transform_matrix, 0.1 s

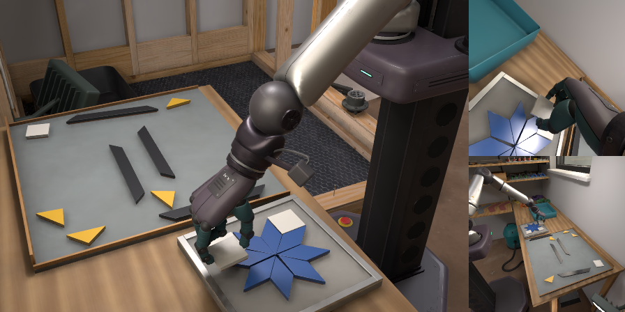R 564 314 70, -10 -1 -99, 99 8 -10, 30, tips 15 15 125, 15 75 125, 7 44 68, -10 41 60, -22 40 54. Base. Camera 794 858 650, -34 -75 -57, -91 41 0
matrix: -0.080 0.992 -0.101 0.564 0.997 0.080 -0.007 0.314 0.001 -0.102 -0.995 0.070; gripper: 0.030; thumb: 0.015 0.015 0.125; index: 0.015 0.075 0.125; middle: 0.007 0.044 0.068; ring: -0.010 0.041 0.060; little: -0.022 0.040 0.054
base: 0.000 0.000 0.000

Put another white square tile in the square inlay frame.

matrix: -0.090 0.990 -0.113 0.545 0.996 0.089 -0.013 0.365 -0.003 -0.113 -0.994 0.065; gripper: 0.015; thumb: 0.015 0.020 0.124; index: 0.015 0.071 0.125; little: -0.021 0.040 0.055
